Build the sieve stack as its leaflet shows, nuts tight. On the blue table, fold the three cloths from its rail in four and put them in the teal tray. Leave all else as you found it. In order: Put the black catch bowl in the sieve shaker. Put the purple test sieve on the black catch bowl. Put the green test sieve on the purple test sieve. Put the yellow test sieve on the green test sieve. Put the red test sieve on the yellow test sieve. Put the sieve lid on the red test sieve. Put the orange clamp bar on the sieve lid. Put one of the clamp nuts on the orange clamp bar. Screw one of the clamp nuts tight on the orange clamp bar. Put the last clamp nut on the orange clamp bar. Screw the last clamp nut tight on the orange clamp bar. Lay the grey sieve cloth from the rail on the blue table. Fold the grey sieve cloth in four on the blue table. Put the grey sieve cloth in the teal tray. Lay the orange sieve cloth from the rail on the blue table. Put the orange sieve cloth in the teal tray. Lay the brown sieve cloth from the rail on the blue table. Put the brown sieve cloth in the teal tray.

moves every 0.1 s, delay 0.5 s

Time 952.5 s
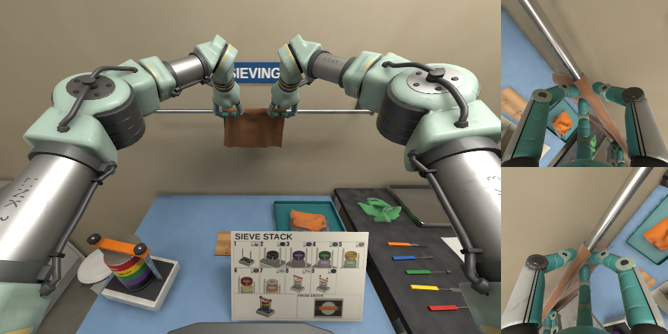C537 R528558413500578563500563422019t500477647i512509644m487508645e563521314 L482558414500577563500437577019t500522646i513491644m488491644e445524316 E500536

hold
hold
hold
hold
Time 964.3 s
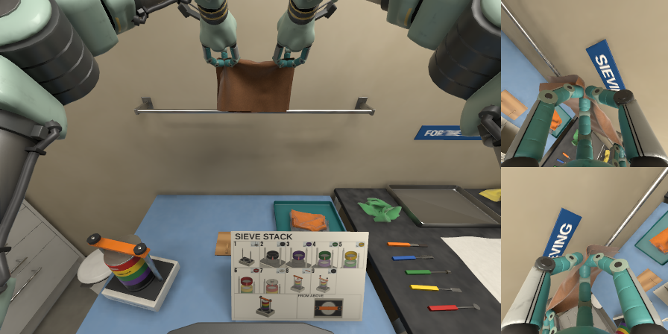C537 R528516400500567574500574433001t500489645i505505644m494505644e567499300 L482516400500567575501425567003t500510645i508496644m493496644e440501303 E500536

R500523479494500500500 L500523479494500500500
R500526482494500500500 L499527482494500500500
R500528486494500500500 L499529486494501500500
R500529490495500500500 L499530490494501500500
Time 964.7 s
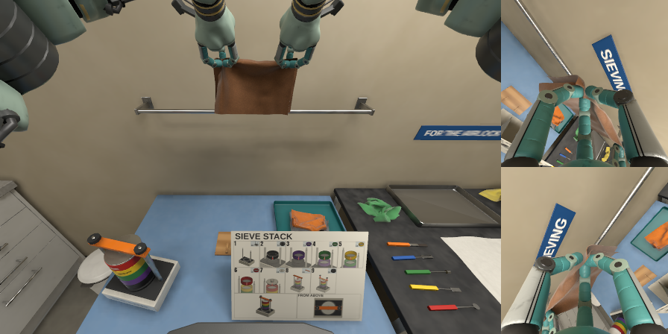C537 R528517391500568573500573432001t500489645i505505644m494505644e573496297 L482516391500568573500427568003t500510645i508496644m493496644e433498300 E500536

R500531493495500500500 L500531493495500500500
R500533495495500500500 L500533495495500500500
R500536496495499500500 L500536496495500500500
R500538496496500500500 L500538496495500500500
